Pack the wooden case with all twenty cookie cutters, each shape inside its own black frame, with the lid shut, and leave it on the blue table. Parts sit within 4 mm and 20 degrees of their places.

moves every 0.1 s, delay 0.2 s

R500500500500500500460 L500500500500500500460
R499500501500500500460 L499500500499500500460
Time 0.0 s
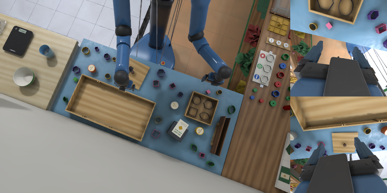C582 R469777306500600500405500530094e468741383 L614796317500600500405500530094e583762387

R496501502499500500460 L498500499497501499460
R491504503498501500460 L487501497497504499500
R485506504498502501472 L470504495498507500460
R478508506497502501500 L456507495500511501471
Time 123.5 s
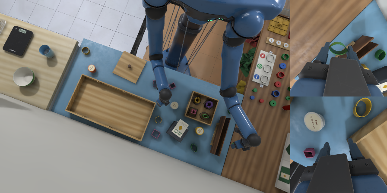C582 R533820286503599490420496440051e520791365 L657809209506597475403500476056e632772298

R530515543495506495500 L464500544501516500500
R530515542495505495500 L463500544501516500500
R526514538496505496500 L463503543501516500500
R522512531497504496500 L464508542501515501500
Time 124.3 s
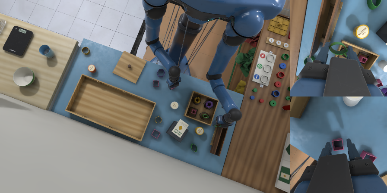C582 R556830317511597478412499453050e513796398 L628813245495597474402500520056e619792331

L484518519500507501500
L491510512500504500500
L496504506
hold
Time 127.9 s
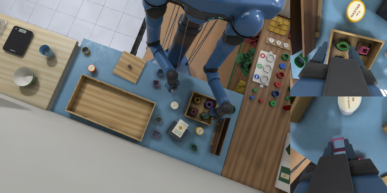C582 R552827307514597478416500446037e516796390 L622819254495597478405502532068e617794339

R509492451499486500500 L521493486503496497500
R518496455499485500500 L511496493
R529498460499484500500 L504498498500499499500
R539500468499484500500
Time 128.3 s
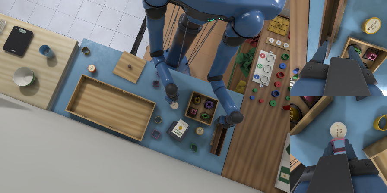C582 R552822285518597482428500431037e522792369 L636813244502599483403506524068e621790325

R546502476500485500500
R551504485500486500500 L500500500
R553505491499488500500
R549505497499490499500
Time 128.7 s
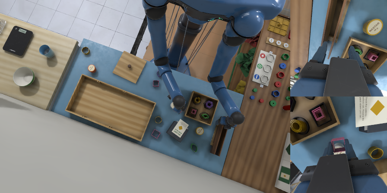C582 R568822270521597487446500416037e530783351 L637813243503599484403507523068e621789324

R543505500500492499500
R533504502500494500500
R521502502499496500500
R511501502
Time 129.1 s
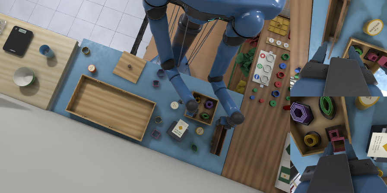C582 R589824267524597490460500408037e540776344 L637813243503599483403507523068e622789324

hold
hold
hold
R499506500
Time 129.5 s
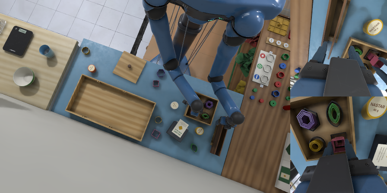C582 R595825268524597490464500407037e543774343 L637813243503599483403507523068e622789324

R499512500501500499500
R499515501
R500515500
R500515500
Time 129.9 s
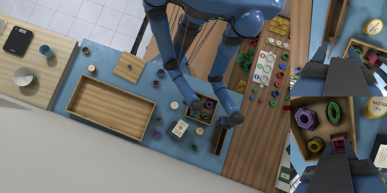C582 R594827268524597491464501407037e542774343 L637813243503599483403507523068e622789324

R500514500
R500510501
R500505500
hold
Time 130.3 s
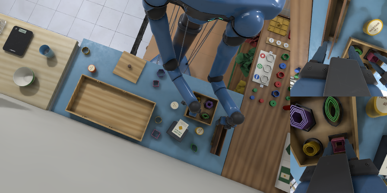C582 R594834268525597491464501407037e542774343 L637813243503599483403507523068e622789324

hold
R500501500500500500512
hold
hold
hold
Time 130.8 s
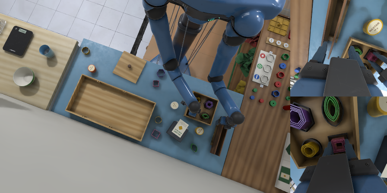C582 R594835268525596491464501407037e542774343 L637813243503599483403507523068e622789324

hold
hold
R500498501 L499500500500500500486
R500493501 L496500497500499500500
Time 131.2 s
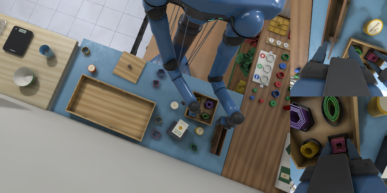C582 R594836268525597491464501407049e542774343 L637813243503599484403507523068e622789324

R499487500 L492500492500497501500
R498477499 L485500485499495501500
R493468498500502500500 L478500478498492501500
R476469495500505500500 L471501471498490501500
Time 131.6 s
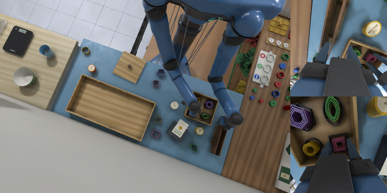C582 R594833268525596491464501407049e542774344 L635813242503599484402506521054e621789323

R459476491500508500514 L466504467498488502500
R449483488500509500500 L463509465497487502500
R447489487500510500500 L464514465497488502500
R447497488501510501500 L465517466497488501500
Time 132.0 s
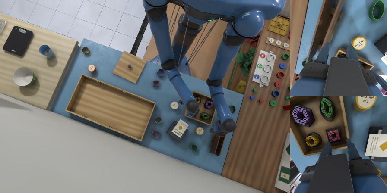C582 R584820266524596489457500410049e538776344 L623814230503598482400505506054e617785315

R447503488501510501500 L466518466497488501500
R447509488500510500500 L466518466496488502500
R448514488500510500500 L467518467496488502500
R449517488500510501500 L471515472497490501500
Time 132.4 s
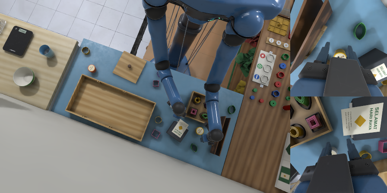C582 R561818260522597486444501417049e528778344 L607822214506598479401503487054e611779305

R450519489500510501500 L477512477498492501500
R456517491499508501500 L485508484498494501500
R464514492499507500500 L491505490498496500500
R476510495500505500500 L496502496
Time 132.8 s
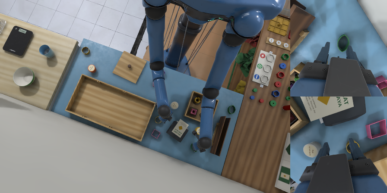C582 R538825255519597483432501427063e519780344 L595829202507597477404501472054e604770294

R486505497500503501500
R494502498
R498500500
hold
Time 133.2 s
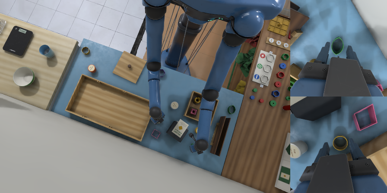C582 R526830252518597481426500432063e515779343 L592830199508597475405500468054e602767292

hold
L501504500
R501500500 L501509500
L501514501
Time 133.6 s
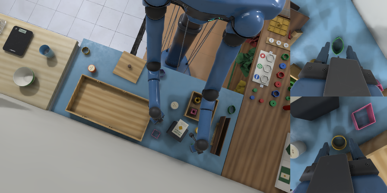C582 R526830252517597481426500432063e515779343 L592830199508597475405500468054e602767292

L500515500
L500511500
L500505500
hold
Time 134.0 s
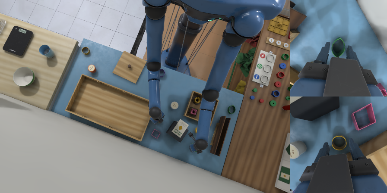C582 R526830252517597481426500432063e515779343 L592836199508597475405500468054e602766291

hold
L500499500500500500460
L500500500500500500460
L500500500500500500460
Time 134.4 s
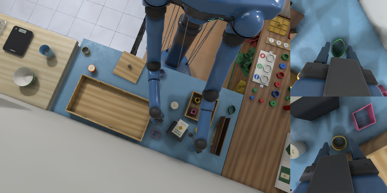C582 R526830252517597481426500432063e515779343 L592837199508597475405500468054e602766291

L500500501500500500460
L500499501500500500490
L500495501500500500490
L501489502500499500490
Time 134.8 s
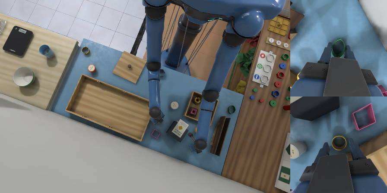C582 R526830252517597481426500432063e515779343 L592837199508597475405500468042e602766291

L504481509500496500500
L508476518500493500500
L512474528500488500500
L516475537501484500500
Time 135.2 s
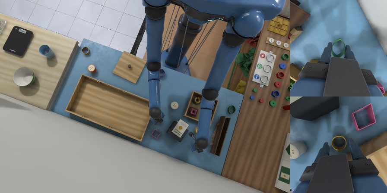C582 R526830252517597481426500432063e515779343 L593831202509596475407500464041e603769294

L517482543501482500500
L518490544501482500500
L518497543501482500500
L518500543501481500500
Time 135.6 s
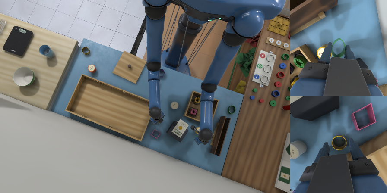C582 R526830252517597481426500432063e515779343 L600822218514597478417499444041e606780306

L518501543501481499500
L518501544500481499500
L517503544500482500500
L517506542501482500500
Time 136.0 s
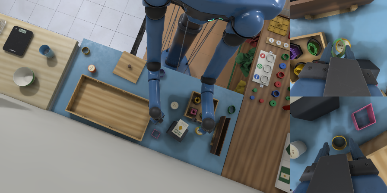C582 R526830252517597481426500432063e515779343 L608821237520597483436500423041e609788320

L515507537501484500500
L512506530500487500500
L508504521500491500500
L505503513501495500500
